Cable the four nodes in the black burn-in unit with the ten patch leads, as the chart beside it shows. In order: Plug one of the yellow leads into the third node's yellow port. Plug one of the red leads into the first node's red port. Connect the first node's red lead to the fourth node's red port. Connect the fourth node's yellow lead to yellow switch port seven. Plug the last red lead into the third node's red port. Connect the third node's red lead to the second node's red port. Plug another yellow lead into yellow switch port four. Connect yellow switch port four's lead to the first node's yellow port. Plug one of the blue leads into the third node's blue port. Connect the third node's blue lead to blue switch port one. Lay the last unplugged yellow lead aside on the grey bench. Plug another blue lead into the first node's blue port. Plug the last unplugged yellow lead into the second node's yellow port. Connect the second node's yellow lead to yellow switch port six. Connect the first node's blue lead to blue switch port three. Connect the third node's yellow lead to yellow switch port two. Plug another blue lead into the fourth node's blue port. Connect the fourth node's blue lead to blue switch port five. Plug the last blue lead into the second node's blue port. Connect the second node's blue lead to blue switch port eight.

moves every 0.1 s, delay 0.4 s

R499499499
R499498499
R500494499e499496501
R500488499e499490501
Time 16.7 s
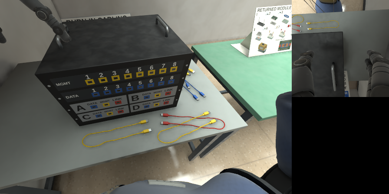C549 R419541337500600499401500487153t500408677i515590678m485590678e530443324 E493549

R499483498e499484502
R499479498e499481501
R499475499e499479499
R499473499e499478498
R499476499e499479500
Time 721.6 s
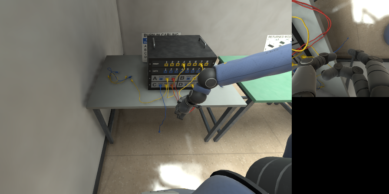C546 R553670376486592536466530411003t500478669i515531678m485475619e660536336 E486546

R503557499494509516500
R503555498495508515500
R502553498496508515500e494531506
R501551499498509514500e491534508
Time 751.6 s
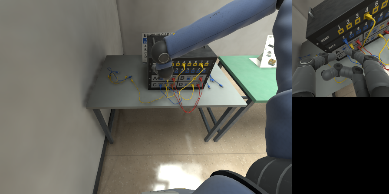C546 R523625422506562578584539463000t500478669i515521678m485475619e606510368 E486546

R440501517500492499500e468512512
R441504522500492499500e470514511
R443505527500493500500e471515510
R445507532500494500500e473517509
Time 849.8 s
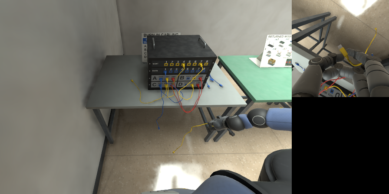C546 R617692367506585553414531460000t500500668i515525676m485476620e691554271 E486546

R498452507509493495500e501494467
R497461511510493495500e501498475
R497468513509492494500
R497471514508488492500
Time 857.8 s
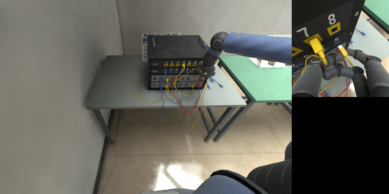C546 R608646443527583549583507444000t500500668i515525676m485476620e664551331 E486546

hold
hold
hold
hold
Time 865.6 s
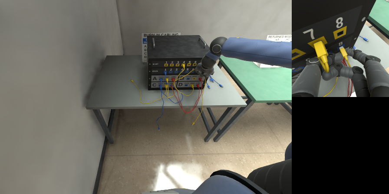C546 R607647447528576558586507449000t500497667i515523676m485475619e665553330 E486546

R499499499t500498502i500492500
Rt500502500
Rt500504497
Rt500504496i500498500
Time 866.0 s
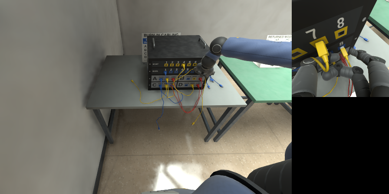C546 R607647448528576558586507449000t500484667i515537678m485475619e665553330 E486546

Rt500502498
Rt500498502
hold
R499498499501500500500t500497503
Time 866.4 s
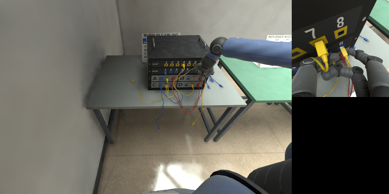C546 R607647448528576558586507450000t500484668i515530678m485475619e665553330 E486546

R500498498504499501500
R501498497507497501500
R502497496509497502500
R502496496510497502500
R502497496510496502500
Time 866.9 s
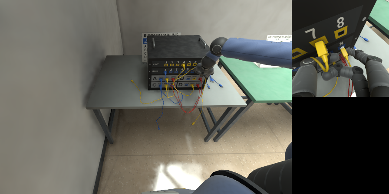C546 R607647448527576559586508450000t500484668i515529678m485475619e666553330 E486546

R502497495510496502500
R502497495510496503500
R502497496510496503500
R501498497
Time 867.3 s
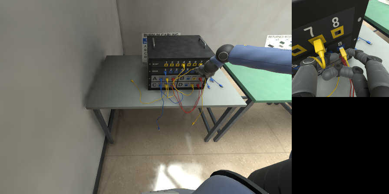C546 R608646447523568569588516455000t500484668i515529678m485475619e671555322 E486546

hold
hold
hold
R500496496501500500500
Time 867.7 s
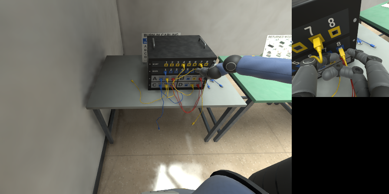C546 R609646446518560578589524461000t500483668i515529678m485475619e677558311 E486546

R500495494
R499495496
hold
hold
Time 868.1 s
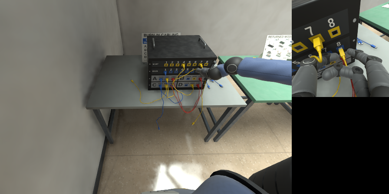C546 R609646446517559579589525462000t500483668i515529678m485475619e678558309 E486546

hold
R499498498t500512499i500490500
Rt500516497i500481494
Rt500514498i500481494
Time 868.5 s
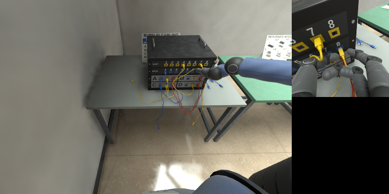C546 R609645445517558579589525462000t500483668i515529678m485475619e679558308 E486546

Rt500512496i500482492
Rt500518490i500482492
Rt500520489
Rt500520488
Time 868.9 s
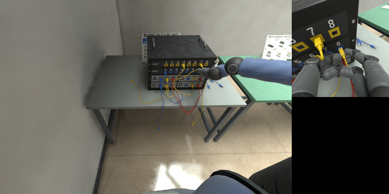C546 R608645445517558579589525462000t500493668i515519676m485475619e679558308 E486546

Rt500519489
Rt500515490
Rt500512492
hold
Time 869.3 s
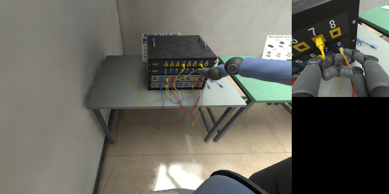C546 R608645445517558580589525463000t500499667i515518676m485475619e679558309 E486546

hold
hold
hold
hold
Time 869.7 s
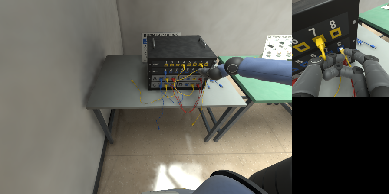C546 R608645445517558580589525462000t500501666i515519676m485476619e679558309 E486546

Rt500483508i500509500
Rt500483506i500513501
Rt500487503i500514502
Rt500488500i500508502
Rt500497498i500498501
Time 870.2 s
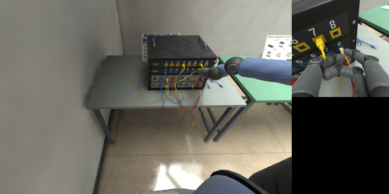C546 R608645445517558580589525462000t500501666i515519676m485476619e679558309 E486546

Rt500500498i500494500
Rt500504498i500494500
hold
Rt500502499
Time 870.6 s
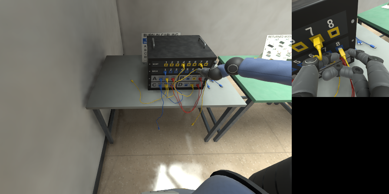C546 R609645445517558579589525462000t500483671i515531678m485475619e679558308 E486546

hold
Rt500501500
hold
hold
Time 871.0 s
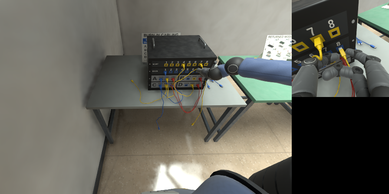C546 R609645445517558579589525463000t500486669i515525678m485475619e679558308 E486546

R500501499500499500500
R500503500
hold
R499499499
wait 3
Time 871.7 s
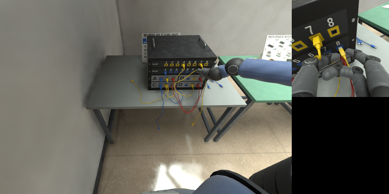C546 R609646445516558580590525463000t500487669i515525678m485475619e679558308 E486546

hold
Rt500513497i500488499
Ri500482493
Rt500510498i500482493
Rt500512495i500482493
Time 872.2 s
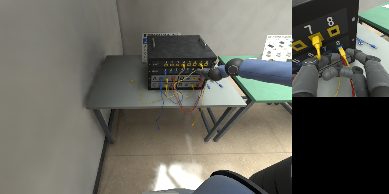C546 R609646446516558580590525463000t500487669i515525678m485475619e679558308 E486546

Rt500517490i500482492
Rt500520489
R500499499t500521488i500481492
Rt500521488
